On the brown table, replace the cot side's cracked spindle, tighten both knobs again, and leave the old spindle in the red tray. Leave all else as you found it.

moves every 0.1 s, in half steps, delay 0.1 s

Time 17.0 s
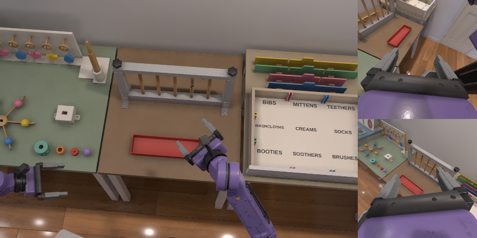C568 R507793351458548577576473559094e564826261 L398845328589543517520496402094e315778256

hold
R500496500 L500496500
R500484500e500484500 L500484500e500484500
R500468500e500468500 L500468500e500468500
R500450500e501452502 L500450500e500452500
R499438498e500442506 L500438500e501442496
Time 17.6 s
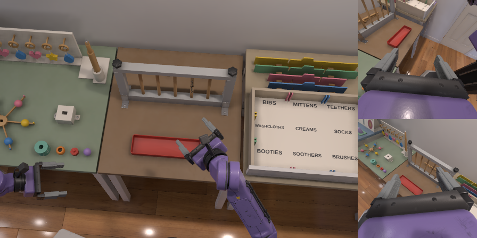C568 R507790351458548577576473559094e564822261 L398842328589543517520496402094e316774256

R499436498e500440506 L500436500e501440496
R500438500e501442504 L500438500e501442497
R500444500e500446500 L499446498e500446500
R500446500e500446500 L500446500e500446500
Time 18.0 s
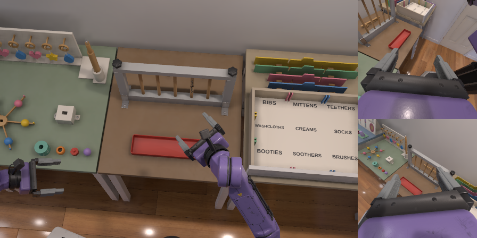C568 R507779351458548577576473559094e564812262 L398831328589543517520496402094e316764255

R500448500e500448500 L500448500e500448500
R500450500e500450500 L500450500e500450500
R500452500e499452498 L500452500e500452500
R500454500e499452496 L500456500e499452503
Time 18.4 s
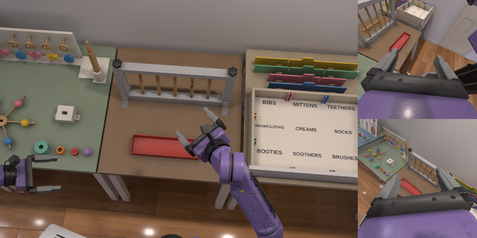C568 R507770351458548577576473559094e564803262 L398822328589543517520496402094e316755255

R500464500e499456490 L500464500e497456505
R500478500 L500478500e497472505
hold
hold
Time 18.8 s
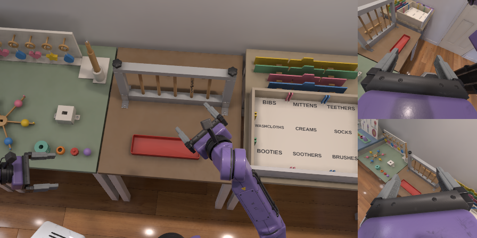C568 R507765351458548577576473559094e564798261 L398817328589543517520496402094e315750256

hold
B500500498
B500500493
B500500484
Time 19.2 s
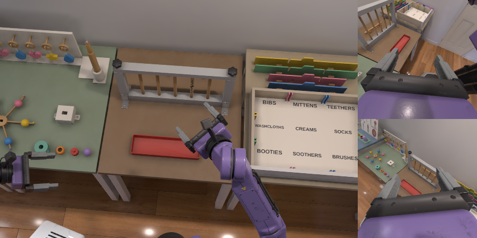C568 R507765351458548577576473558094e564798260 L398817328589543516520496402094e316750257

B500500474
B499500465
R504500499 B499500457
B499500450
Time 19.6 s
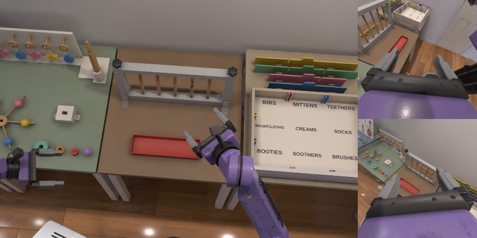C568 R517764345465548580581473552094e566798248 L406817331590543509512496401094e319750267

B500500442
L502500499 B500500435
R502500499 B499500429
B499500425
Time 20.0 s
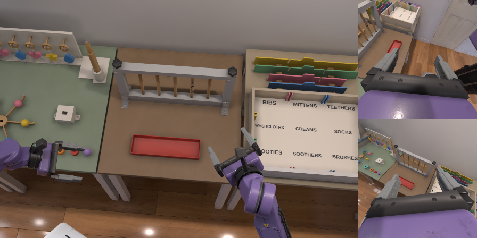C568 R536764329479548585588473538094e568798224 L425817334590543494495496400094e328750288

B499500421
L501498497 B499500417
B499500414
B499500413
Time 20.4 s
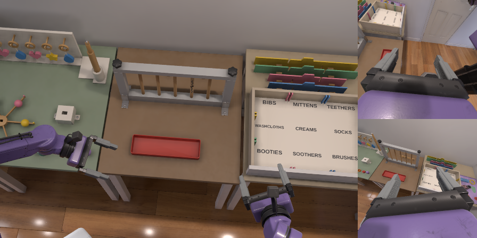C568 R554764307496548587594473520094e565798201 L446817334587543476475496403094e340750305

B499500413
R499500498 B499500413
B499500415
B499500417
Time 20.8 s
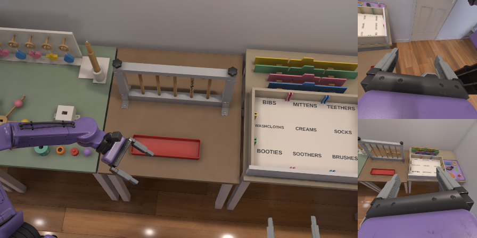C568 R572765271520548585596473493094e551798162 L476817327577543453450496414094e369749331

B499500421
B499500425
B499500431
B499500438
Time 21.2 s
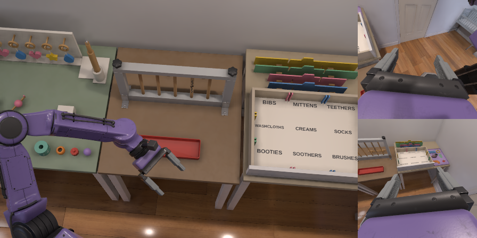C568 R578765239539548579592473472094e534798139 L497817315565543437432496427094e392749342

R499498503 B500500445
L499500503 B500500452
B500500459
B499500468
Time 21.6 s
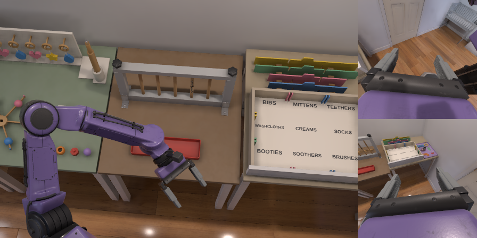C568 R578764217550548572586473458094e521798126 L509817305554543428421496438094e409749347

B499500477
R499500503 B500500487
L496498501 B501500496
B505500507
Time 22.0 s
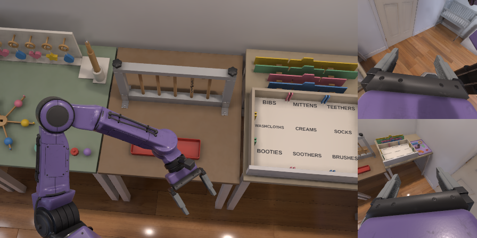C568 R577764209555548569584473453094e516798122 L514817300550543425418496443094e415750348

B511500519
L501502504 B519501532
R504502507 B526501543
R505502509 L503504508 B532502552
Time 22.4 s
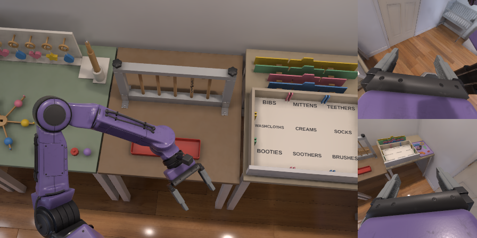C568 R582764221550548572586473458094e529798133 L513816308555543428422497438094e410750351

R503500509 B538502560
B543503569
B547503574
R499500504 L499500503 B549504579
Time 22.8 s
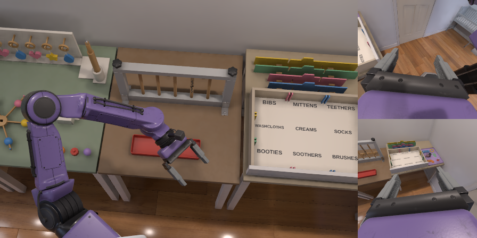C568 R593764259536548580593473474094e558797164 L509817332566543439434496425094e399750355

B551504581
B552504582
L496500501 B552504580
R496498501 B550504579
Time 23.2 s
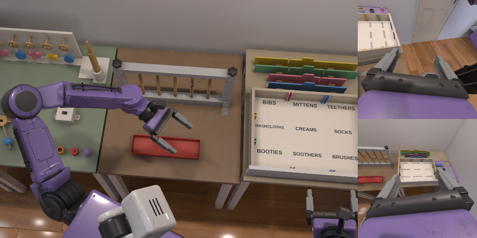C568 R596765309517548586596473496094e584797209 L497817361579543456453496412094e385750358

B547504575
B543503568
B538503560
R500498494 B533502552
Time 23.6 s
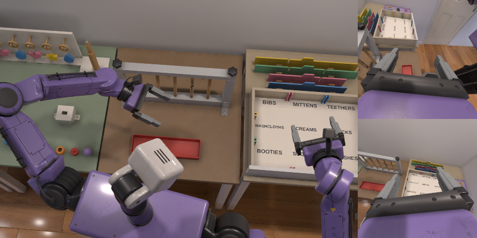C568 R590765350500549587595473515094e596797243 L483817382586543472471496404094e375750357

L501498496 B527502542
B520501530
B513501520
R502498493 L503498495
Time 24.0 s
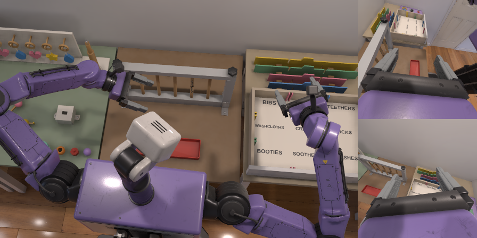C568 R581765378489549587592473527094e602797273 L471817395589543484484496401094e367750356

R503498491
hold
L501498497
hold
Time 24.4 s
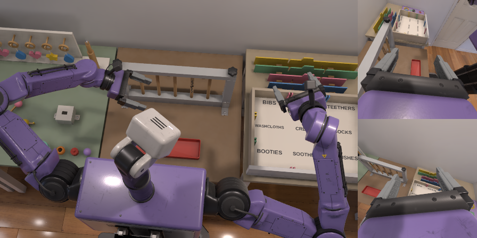C568 R581764378488548587592473528094e601798274 L471817395589543484484496401094e367750357

hold
hold
hold
hold
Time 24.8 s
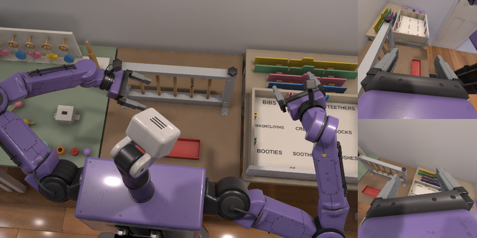C568 R580764379488548587592473528094e602798274 L470817395589543484485496401094e367749356

hold
hold
hold
R489520518491514524500 L502502512516492490500 B500500500
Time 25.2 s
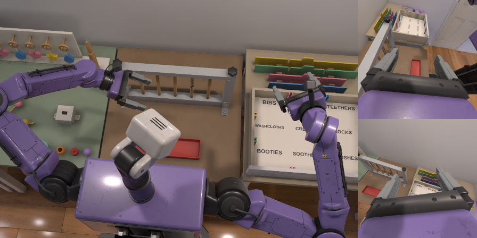C568 R580764379488548587592473528094e602798274 L470817395589543485485496401094e367749356

R480540536482528546500 L506506525532482481500
R471556552474540566500 L509508539550474473500
R467560558469546572500 L508510550561468469500
R468558555470546569500 L503510554565466474500
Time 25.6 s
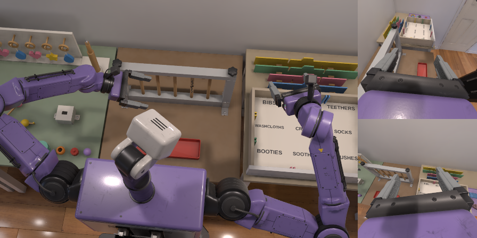C568 R577771385488554583599500514094e603794278 L472817399594535501495516401094e359762355

R474552547473540558500 L496512550557468487500
R480542536478534547500 L489510542547472501500
R484536528480530541500 L491508535540476507500
R484534527481528538500 L492506532537476509500
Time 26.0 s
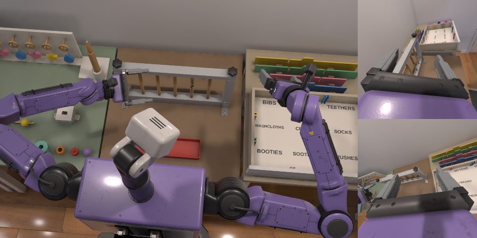C568 R573779393487562577593534489094e605790285 L471819408594523527514547413094e352780352

R482536529480530536500 L490508533537476511500
R474548542472542547500 L472512547542466530500
R465564558462560563500 L454516564548454556500
R458580569453578575500 L437514576544448580500
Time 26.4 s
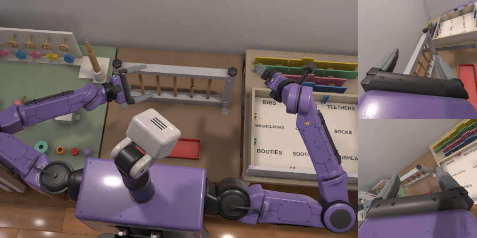C568 R569786398485569571577553465094e606786292 L469821414585525547520568429094e350793349

R455588574445590575500 L429512577530452595500e525460542
R455590574443598568500 L425514572507470608500
R455590574440604560487 L424516562483492611478e551416563
R456588570441608549500 L425516555463518610500e559412562
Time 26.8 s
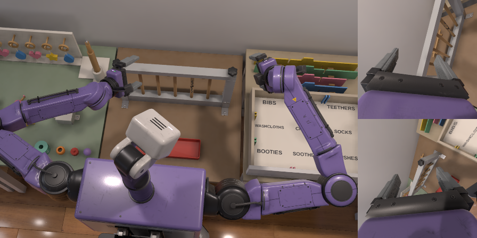C568 R563799409485581556529558424094e606779306 L459823426553548570498583445094e353787354

R457586565439610539471e450470639 L431514546447540600477
R458584563442614528500 L438512542436558587500
R457584561441618518500 L444510540432568574500
R458582558444616508500 L449512538431574559500
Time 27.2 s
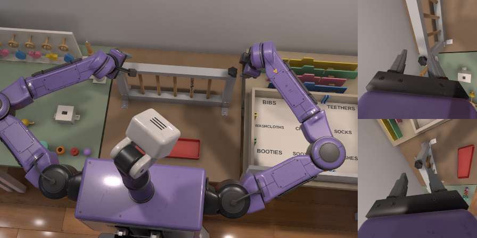C568 R555816422492596528454522414054e595772335 L445827435519589540439543433054e368771368

R461578553448612503500 L452518533434574548500
R468572538463584498500 L466526524451556531500
R482566521478552499500 L481534513472532518500
R492546507 L492530503
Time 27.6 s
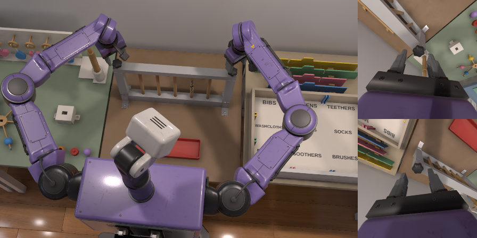C568 R549830431500600502412501453054e580774353 L438831441502600502411503455054e384767376

L497518497
hold
R499500498502500499500
R500500500
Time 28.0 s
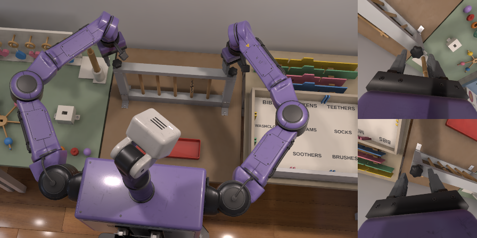C568 R548834431500600500409500458054e580775354 L438834441500600500409500458054e385768377

hold
hold
hold
hold
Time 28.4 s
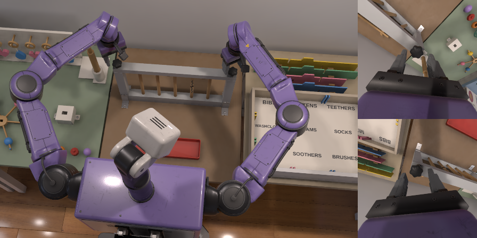C568 R548834431500600500409500458054e580775354 L438834441500600500410500457054e385768377

R502520499500500500497 L502520499500502500497
R504540501 L504540501
R506548500 L504548501
R504540501 L504540501
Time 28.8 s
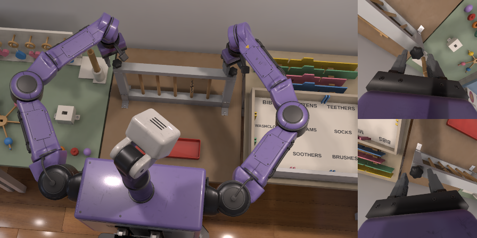C568 R549838431500600500409500458051e580777354 L438838441500600500409500458051e385770378

R502522499 L502522499
R499510498500500500469 L499510498500500500470
hold
R500500500
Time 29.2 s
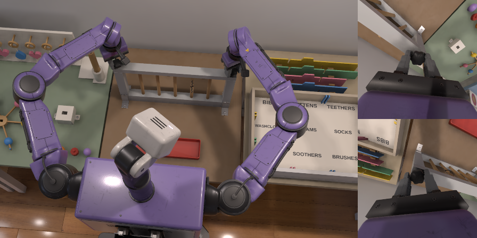C568 R549842431500600500409500458032e580779354 L438842441500600500409499458032e385771378

hold
R500500500500492500500 L500500500499492498500
R500500500500452500500 L502500499501452497500
R500500500500406500500 L502500499502404499500e494512500
R500500500500370500500 L502500499500370500500
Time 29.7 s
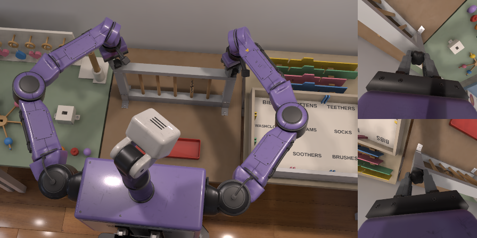C568 R549842431500600500416500446032e580778354 L438842441500600500416500446032e385772378

R500500500500356500500 L500500500500356500500
R500500500500352500500 L500500500500352500500
R500500500500352500500 L500500500500352500500
R500500500500352500500 L500500500500352500500
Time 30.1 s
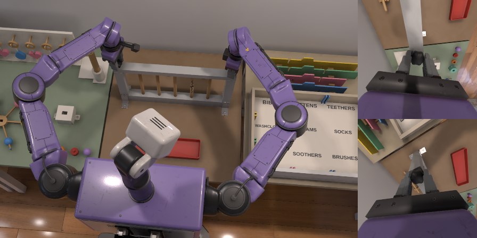C568 R549842431500600500483500401032e580776354 L438842441500600500483500401032e385774378

R500500500500352500500 L499500498500352500500
R500500500500352500500 L499500498500352500500
R500500500500352500500 L501500497500352500500
R499500498500352500500 L501500497500352500500
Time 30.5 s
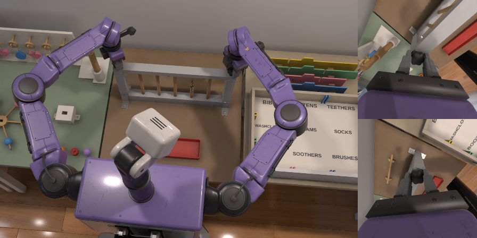C568 R549842431500600500565500424032e579774354 L438842441500600500564500424032e384775378

R499500498500352500500 L501500497500352500500
R499500498500352500500 L501500497500352500500
R499500498500352500500 L501500497500352500500e496518501
R499500498500352500500 L501500497500354500500
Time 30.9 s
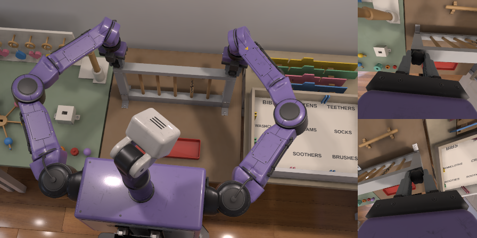C568 R549842431500600500600500500032e579773354 L438842442500600500600500500032e383777378

R499500498500352500500 L501500497500354500500
R499500498500352500500 L503500497498354501500
R500500500500352500500 L503500497498352501500
R500500500500352500500 L503500497498352501500
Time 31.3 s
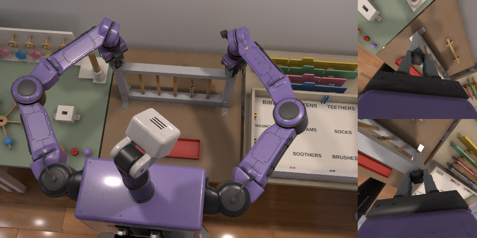C568 R549842431500600500564500577032e578772354 L438842441500600500565500576032e383779378

R500500500500352500500 L503500497498352501500
R500500500500352500500 L503500497498352501500
R500500500500352500500 L504500499500352500500
R500500500500352500500 L504500499499352498500
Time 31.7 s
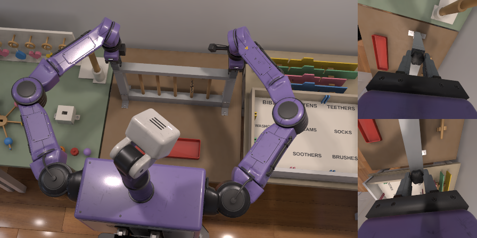C568 R549842431500600500483500599032e578771354 L438842441500600500483500599032e382781378

R500500500500360500500 L504500499499360498500
R500500500500400500500 L504500499499402498500e498520501
Re501504502 L504500499499448498500
hold
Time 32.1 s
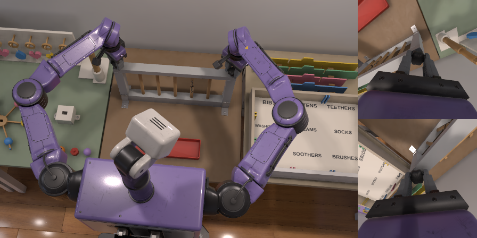C568 R549842431500600500421500562032e578770354 L438842441500600500422500562032e382784378

hold
hold
L500500500500500500500
hold
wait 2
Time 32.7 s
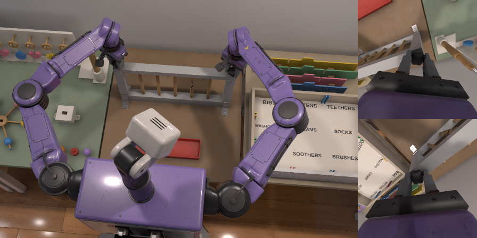C568 R549842431500600500419500559032e578771354 L438842441500600500419500559032e382785378

R500500500500548500516 L502500499499550498516
R500500500500596500500 L503500501499598498500
R502500499500634500500 L503500501500636500500
R502500499500646500500 L502500499500646500500
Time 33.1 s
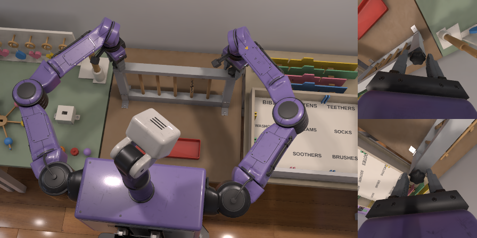C568 R549842431500600500451500587048e578771354 L438842441500600500452500588048e382783378

R500500500500648500500 L500498500500648500500
R500500500500648500500 L500498500500648500500
R500500500500648500500 L498500501500648500500
R499500498500648500500 L500500500500648500500
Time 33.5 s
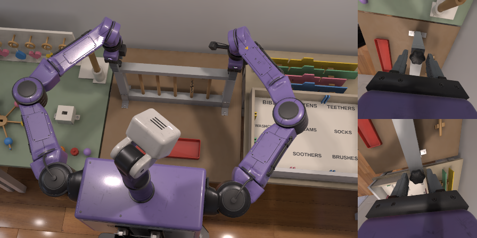C568 R549842431500600500535500594048e578772354 L438842441500600500536500593048e383780378

R499500498500648500500 L500500500500648500500
R499500498500648500500 L500498500502648499500
R500500500500648500500 L500500500502648499500
R500498500499648498500 L500498500500648500500
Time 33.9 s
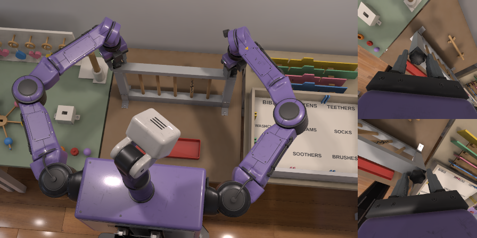C568 R549842431500600500594500533048e579773354 L438841441500600500595500532048e383777378

R500498500499648498500 L500500500500648500500
R500498500499648498500 L500500500500648500500
R500500500502648499500 L500500500500648500500
R500500500502648499500 L499500498500648500500
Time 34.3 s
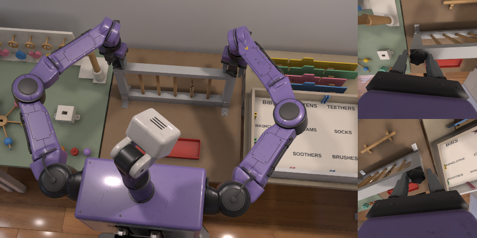C568 R549841431500600499586500449048e579773354 L438842441500600500586500448048e384775378

R500500500502648499500 L500498500500648500500e499496498
R500500500500648500500 L500500500500648500500
R500500500500648500500e503514501 L500500500500648500500
R500500500500648500500 L500500500500648500500
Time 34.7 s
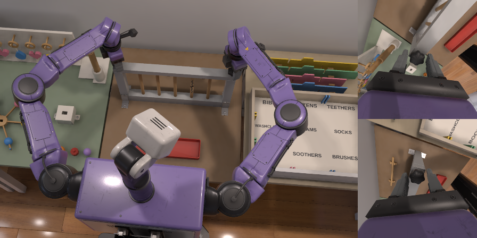C568 R549841431500600500516500401048e579775354 L438842441500600500515500401048e384774378

R499500498500648500500 L500500500500648500500
R500500500500648500500 L500500500500648500500
R500500500500648500500 L499500498500648500500
R500500500500640500500 L500500500500640500500
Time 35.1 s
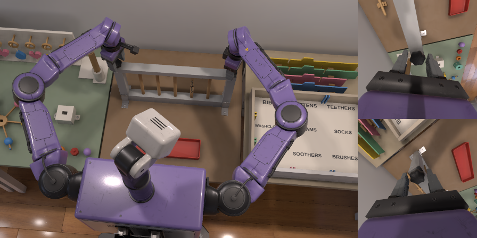C568 R549842431500600500435500424048e580777354 L438842441500600500434500425048e385773378

R500500500500600500500 L500500500500600500500
R500500500500546500472 L500500500500544500472
R500500500500470500500 L500498500500468500500
R500498500500408500500 L499498498500408500500
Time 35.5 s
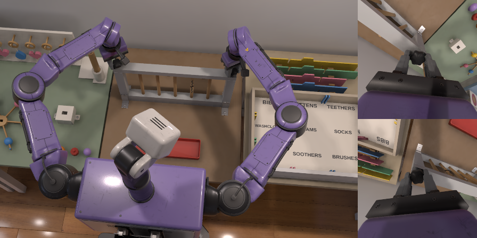C568 R549842431500600500411500454032e580778354 L438842441500600500411500454032e385772378

R500498500500368500500 L500498500500370500500
R500498500500354500500 L500498500500356500500
R500498500500352500500 L502498499500352500500
R500498500500352500500 L502498499500352500500
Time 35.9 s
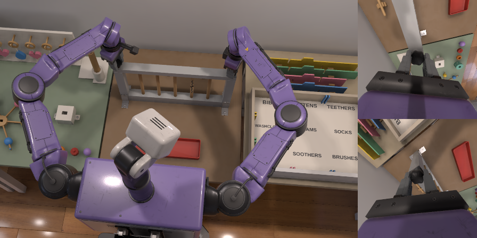C568 R549842431500600500472500404032e580776354 L438842441500600500471500404032e385773378

R500498500500352500500 L502498499500352500500e496514501
R500498500500352500500 L502498499500352500500
R500498500500352500500 L502498499500352500500
R500498500498352501500 L502498499500352500500
